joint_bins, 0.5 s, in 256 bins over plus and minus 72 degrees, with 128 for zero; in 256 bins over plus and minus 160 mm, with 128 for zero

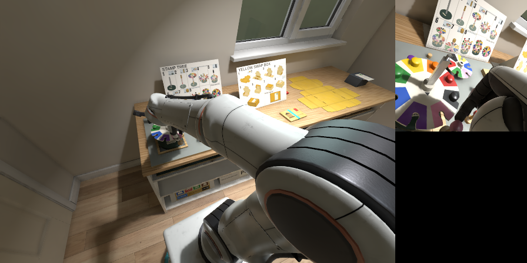R joints -10 -15 132 -56 54 64, 498 -21 148, 0 0 -100, 72 -69 0, 7, tips 21 45 176, 22 84 178, 9 64 89, -15 60 80, -31 59 73. Torso joints 400. Camera 13 121 688, 62 -31 -72, -44 -90 0

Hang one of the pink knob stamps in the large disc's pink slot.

127 138 121 126 126 133 0 128 128 128 128 128 128 128 128 128 128 128 128 128 128 128 128
